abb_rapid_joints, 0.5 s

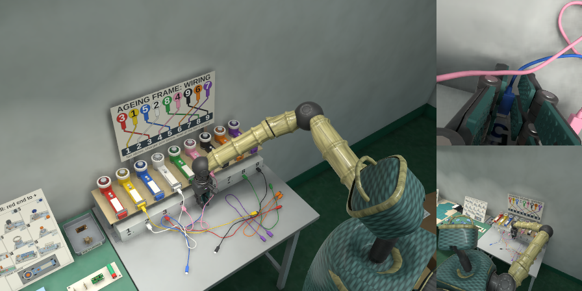R joints 103 27 55 91 102 62 -111, 798 -87 50, 0 -1 -100, 20 98 -1, 15. Torso joints 668. Camera -10 711 1464, 49 -54 -68, -73 -69 2
MoveAbsJ [102.9,26.5,55.3,91.1,102.5,61.9,-110.5], vmax, fine, tool0;
g_MoveTo 14.9;
Set_torso [668.4];

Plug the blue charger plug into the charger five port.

MoveAbsJ [102.6,26.3,55.4,89.7,102.6,61.9,-111.5], vmax, fine, tool0;
g_MoveTo 0.3;
